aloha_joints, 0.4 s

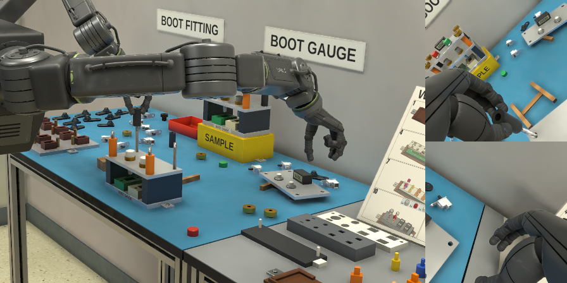R joints 101 43 -111 72 74 -52 50, 682 -301 122, 0 0 -100, 98 -19 0, 42, tips 13 12 104, 20 66 106, 5 67 106, -8 34 55, -18 33 50. L joints 132 23 -120 134 72 -67 116, 413 39 178, 2 -1 -100, -100 -3 -2, 11, tips 13 -26 104, 20 -50 105, 5 -50 105, -9 -35 47, -18 -35 43. Torso joints 652. Base. Camera -338 -1383 549, 54 80 -27, 83 -55 4
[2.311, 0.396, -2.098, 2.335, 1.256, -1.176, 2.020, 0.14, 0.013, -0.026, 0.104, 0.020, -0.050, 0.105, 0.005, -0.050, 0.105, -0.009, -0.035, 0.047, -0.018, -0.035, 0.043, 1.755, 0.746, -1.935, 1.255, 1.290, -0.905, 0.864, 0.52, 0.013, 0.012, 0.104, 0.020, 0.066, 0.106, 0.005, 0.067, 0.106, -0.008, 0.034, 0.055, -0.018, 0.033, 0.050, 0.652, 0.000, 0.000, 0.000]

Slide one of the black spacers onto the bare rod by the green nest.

[2.291, 0.388, -2.111, 2.340, 1.223, -1.179, 2.044, 0.00, 0.015, -0.043, 0.098, 0.018, -0.041, 0.102, 0.005, -0.041, 0.101, -0.009, -0.036, 0.047, -0.018, -0.035, 0.043, 1.755, 0.746, -1.935, 1.256, 1.290, -0.905, 0.864, 0.53, 0.013, 0.012, 0.104, 0.020, 0.067, 0.106, 0.005, 0.067, 0.105, -0.009, 0.034, 0.055, -0.018, 0.033, 0.050, 0.652, 0.000, 0.000, 0.000]
